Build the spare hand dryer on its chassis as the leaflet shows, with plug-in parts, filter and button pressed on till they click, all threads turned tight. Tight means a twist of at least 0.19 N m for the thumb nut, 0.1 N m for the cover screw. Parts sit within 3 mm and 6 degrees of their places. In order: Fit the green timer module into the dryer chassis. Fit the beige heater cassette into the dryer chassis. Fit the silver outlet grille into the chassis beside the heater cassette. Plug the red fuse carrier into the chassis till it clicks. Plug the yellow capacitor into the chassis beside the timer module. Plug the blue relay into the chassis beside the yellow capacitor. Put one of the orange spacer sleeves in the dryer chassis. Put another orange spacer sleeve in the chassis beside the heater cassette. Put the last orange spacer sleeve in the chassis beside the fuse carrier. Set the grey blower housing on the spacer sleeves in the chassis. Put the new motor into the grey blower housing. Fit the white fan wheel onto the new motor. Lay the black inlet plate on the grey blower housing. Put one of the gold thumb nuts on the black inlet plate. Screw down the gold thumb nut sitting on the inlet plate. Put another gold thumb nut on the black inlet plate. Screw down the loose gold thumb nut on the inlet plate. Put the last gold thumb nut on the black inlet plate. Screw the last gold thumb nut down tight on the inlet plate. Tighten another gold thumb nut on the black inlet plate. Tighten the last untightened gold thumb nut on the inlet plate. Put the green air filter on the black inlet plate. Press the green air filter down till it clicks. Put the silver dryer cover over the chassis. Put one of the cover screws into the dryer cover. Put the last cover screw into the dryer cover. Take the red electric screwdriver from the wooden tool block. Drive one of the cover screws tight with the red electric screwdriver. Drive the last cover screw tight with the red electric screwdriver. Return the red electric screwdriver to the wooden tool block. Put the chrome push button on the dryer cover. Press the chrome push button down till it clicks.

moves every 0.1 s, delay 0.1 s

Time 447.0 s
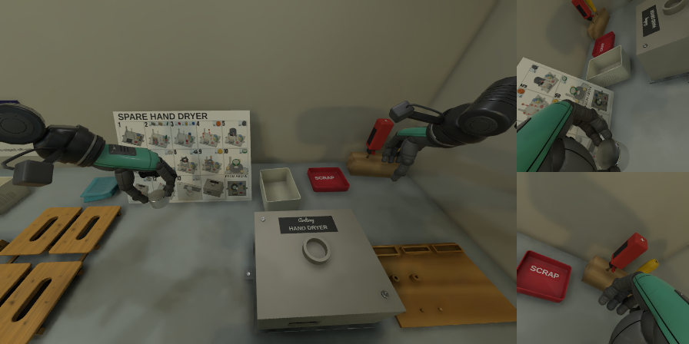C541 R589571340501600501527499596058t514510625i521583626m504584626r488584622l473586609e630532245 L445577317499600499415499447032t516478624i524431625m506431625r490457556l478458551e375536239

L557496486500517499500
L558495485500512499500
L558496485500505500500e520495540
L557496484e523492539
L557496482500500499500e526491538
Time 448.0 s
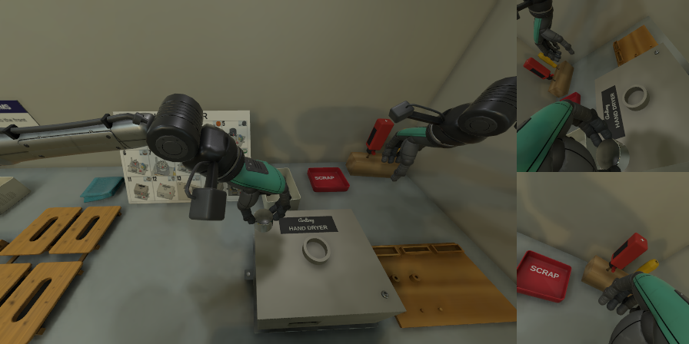C541 R589571340501600501527499596058t514510625i521583626m504584626r488584621l473586609e630532245 L508574301499600499405499468032t516478624i524431625m506431625r490457556l478458551e401530282

L551502479
L537506485
L522510492
L509507497
Lt501479495m500509497
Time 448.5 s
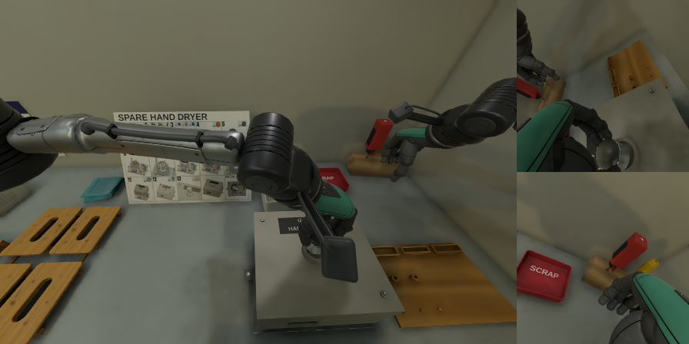C541 R589572340501600501527499596058t514510625i521583626m504584626r488584621l473586609e629532245 L530576293499600500405499468032t516478624i524431625m506431625r490457556l478458551e423527294

hold
hold
hold
L500500501
L501500501500500501500
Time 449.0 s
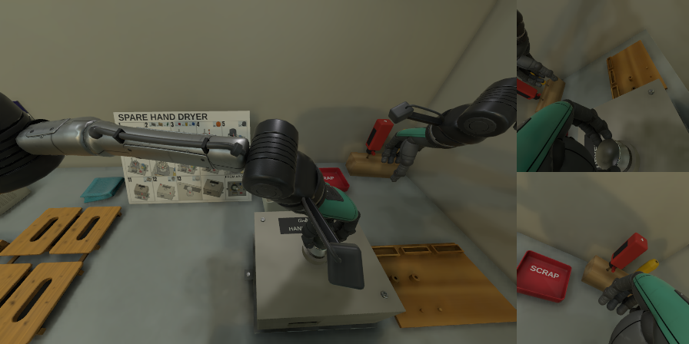C541 R589571340501600501527499596058t514510625i521583626m504584626r488584621l473586609e630532245 L531577292499600500405499468032t516478624i524431625m506431625r490457556l478458551e423528294

L501502501
L500504500
L500505500
L500505500
L500505500
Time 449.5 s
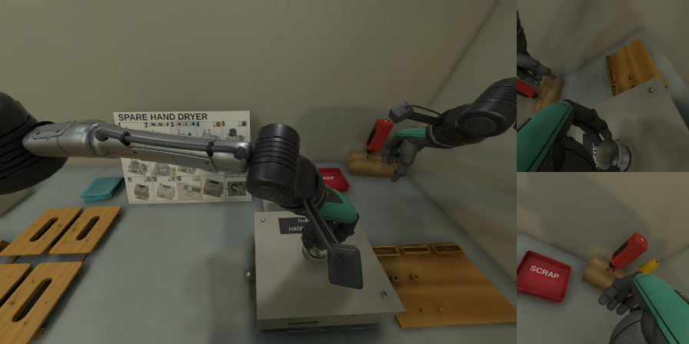C541 R589571340501600501527499596058t514510625i521583626m504584626r488584621l473586609e630532245 L531579293498600500405498468032t516478624i524431625m506431625r490457556l478458551e424528294

L499505499
L500499500
hold
hold
hold
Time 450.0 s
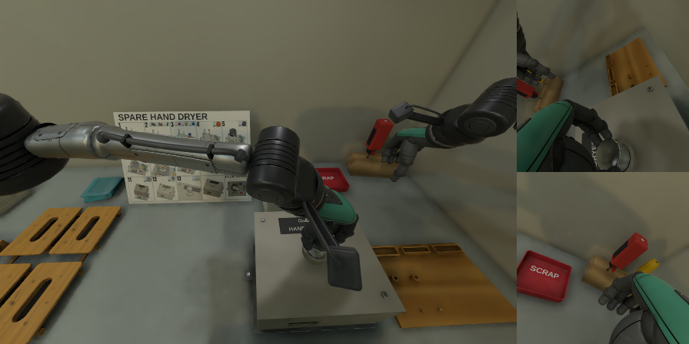C541 R589572340501600501527499596058t514510625i521583626m504584626r488584622l473586609e630532245 L531579293498600499405498468032t516478624i524431625m506431625r490457556l478458551e424529294

hold
hold
L499498500t500479495i498511498m500509497
L499497499
hold
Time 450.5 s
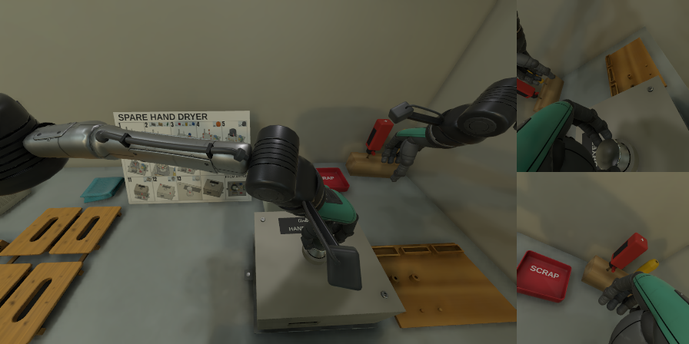C541 R589572340501600501527499596058t514510625i521583626m504584626r488584622l473586609e630532245 L531579293498600500405498468032t515478624i524431625m506431625r490457556l478458551e424529294

hold
L500499500
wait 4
L500500501
hold
hold
Lt503479495i498511497
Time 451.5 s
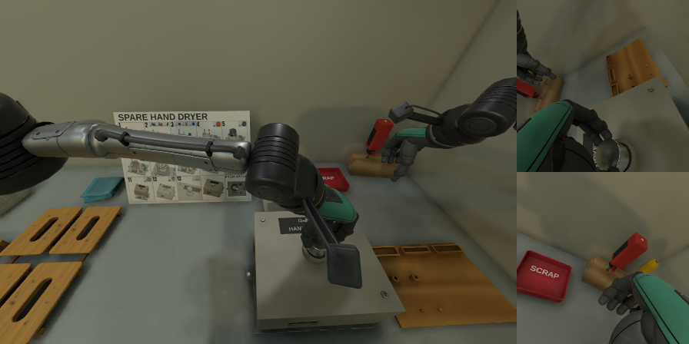C541 R589571340501600501527499596058t514510625i521583626m504584626r488584621l473586609e630532245 L531579293498600500405498468032t515478624i524431626m506431625r490457556l478458551e424529294

hold
L500499499
L501500498
L501501498499500501500
L501503499
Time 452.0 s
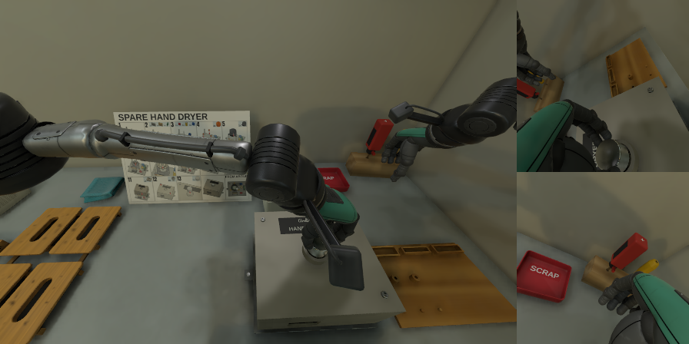C541 R589571340501600501527499596058t514510625i521583626m504584626r488584621l473586609e630532245 L531579292498600499405498468032t515478624i523431626m506431625r490457556l478458551e424529295

L500504500
L500505500
L499505500
L500505500
L500504500
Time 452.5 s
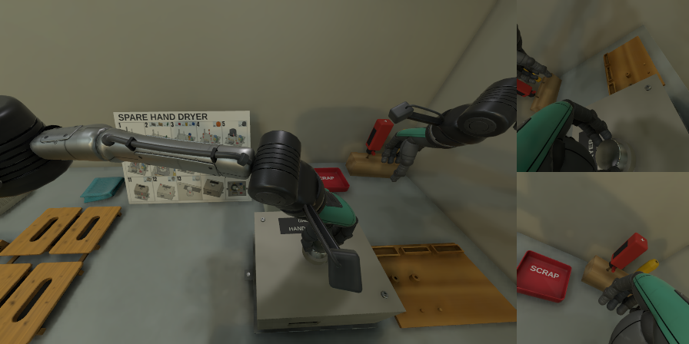C541 R589571340501600501527499596058t514510625i521583626m504584626r488584621l473586609e630532245 L531581292498600499405497468032t515478624i523431626m506431625r490457556l478458551e425530295

L500504500
L500503500
hold
hold
L500499500t500489498i499506499m500504499
L500498500t500501500i500501500m500501500
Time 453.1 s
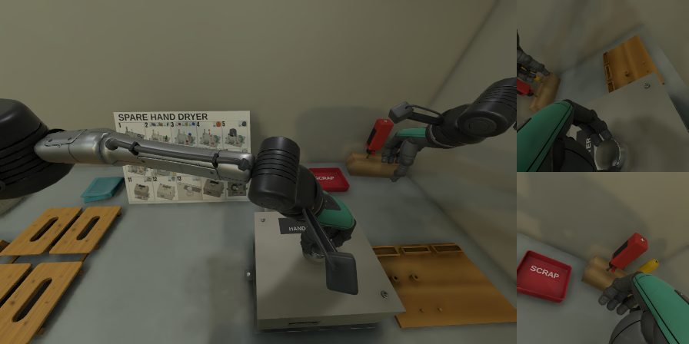C541 R589571340501600501527499596058t514510625i521583626m504584626r488584622l473586609e630532245 L532583292498600499405497468032t515479625i523431626m506431625r490457556l478458551e425531295

Li500499500m500499500
Lt500501500i500498500m500498500
Lt500501500i500497500m500497500
L499498500500500499500t500502500i500497500m500497500
L498492500501500496500t500506500i500492500m500493500r500502503l500501503
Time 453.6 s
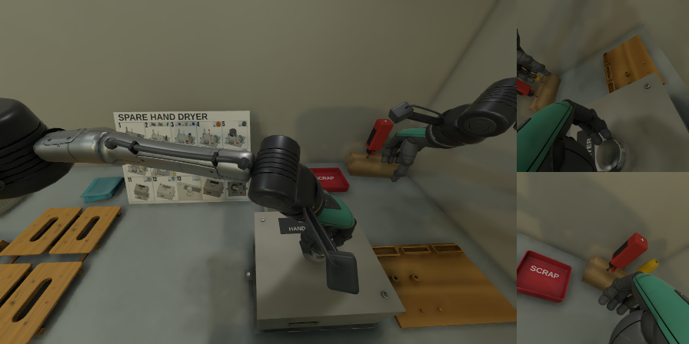C541 R589571340501600501527499596058t514510625i521583626m504584626r488584621l473586609e630532245 L531582292498600499405498468039t515482625i523428626m506428625r490457556l478458551e424530295

L498486500501500491500t500504500r500503504
L496486500501500483500r500502506l501502506
L494490500501500477500m500498500l500501503
L494499500500500480500l500500503
L496506500500501486500r500500502l500500502
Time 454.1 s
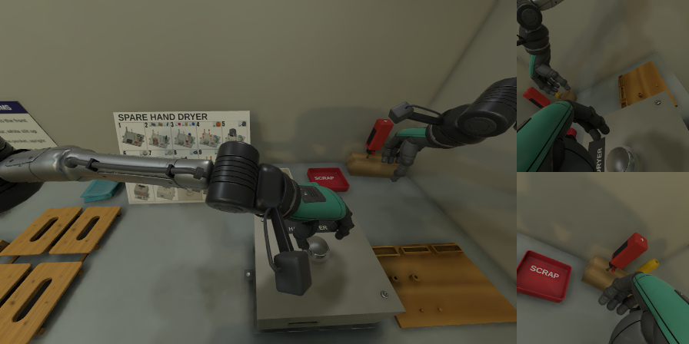C541 R589571340501600501527499596058t514510625i521583626m504584626r488584621l473586609e630532245 L531577293524597501408523468049t515486625i523421626m506422625r490460562l478460556e413536290

L499506500r500500502
L500503500500500498500r500500502
Lr500500502l501500501
hold
Lt500499500
Lt516493500i501491499m500495501r500500502
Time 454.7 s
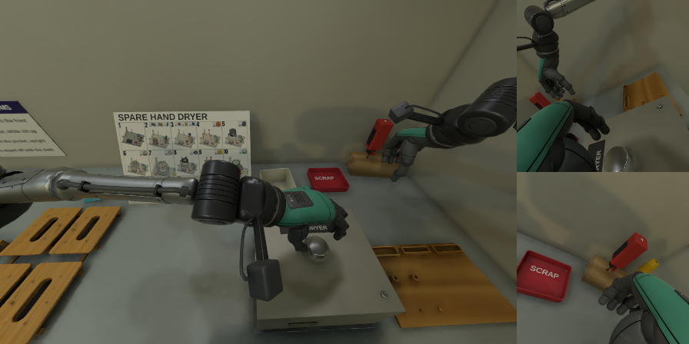C541 R589571340501600501527499596058t514510625i521583626m504584626r488584621l473586609e630532245 L530579293533594501411531468050t515486625i523421626m506421625r490460565l479460559e407542287

Lt542471493i502467494m500480502r499500519l500502505
Lt552449477i503449482m499457497r496477546l497494528
Lt536434460i502453477m498439482r492427547l488461544
Lt503437455i501472482m498453480r493400513l477426526
Lt486458470i500488490r496420486l482428501
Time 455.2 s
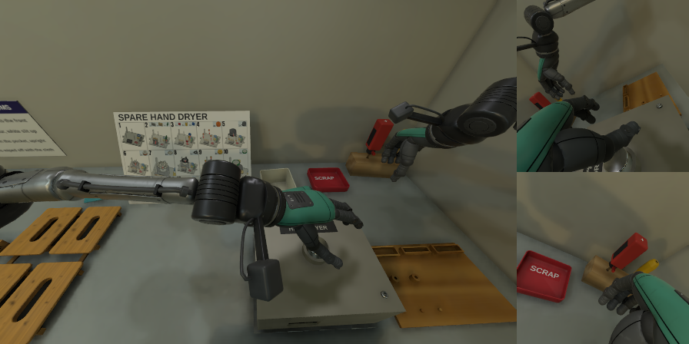C541 R589571340501600501527499596058t514510625i521583626m504584626r488584621l473586609e630532245 L530579293533594501410531468049t571438605i526372611m505377623r487436614l476454589e407542287

Lt490482487i500493493m500490491r500469486l492462489
Lt495498500i497506506m500502502r501497497l499488491
Lt497514510i491536524m499543519r501526514l500504503
Lt488528514i491570528m500590504r504572509l507534512
Lt476540508i495578516m502594466r506592473l517569495
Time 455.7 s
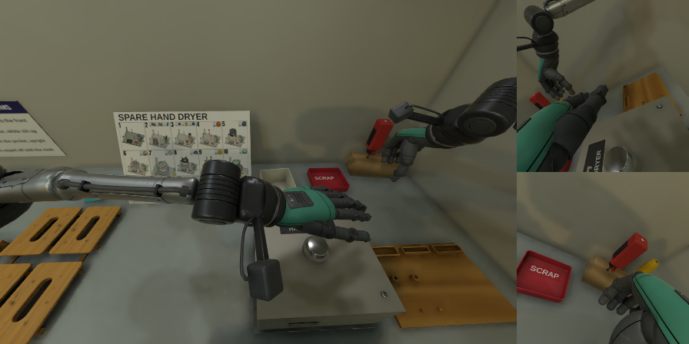C541 R589571340501600501527499596058t514510625i521583626m504584626r488584622l473586609e630532245 L530579293533594501410531468021t559402579i523370610m504363615r483368609l458385592e408542287

Lt469542496i499557501m502558453r506567453l518567466
Lt475531492i500527496m502518468r503527457l506540460
Lt486518495i500505499l505509472
Lt492506497i500502499m500501494r500501493
L500501500t497501499m500500495r500500496l501500495
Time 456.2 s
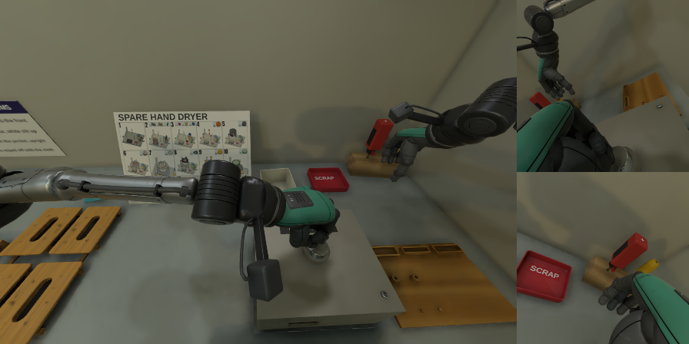C541 R589571340501600501527499596058t514510625i521583626m504584626r488584622l473586609e630532245 L530579293533594501411531468000t525454582i517449625m506457579r490460570l477462564e407542287

L500505500t499501499l501500498e500500500
L500510501500500499500t499500499i500499501e500503499
L500512501i500498501
L500514500
L500517500i500499500
